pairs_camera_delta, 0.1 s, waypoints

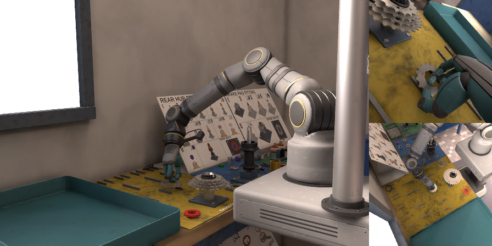R -30 180 1115, 13 99 10, -42 14 -90, 4, tips 15 26 90, 16 49 92, 6 37 55. Camera 1147, -1 -99 -13

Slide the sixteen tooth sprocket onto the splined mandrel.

position x=+0 y=-4 z=-1 rotation rx=+0.0 ry=-0.1 rz=+0.1 grip=-4 thumb thumb_x=+1 thumb_y=+6 thumb_z=-2 index index_x=+1 index_y=-6 index_z=-3 middle middle_x=+0 middle_y=+0 middle_z=-1
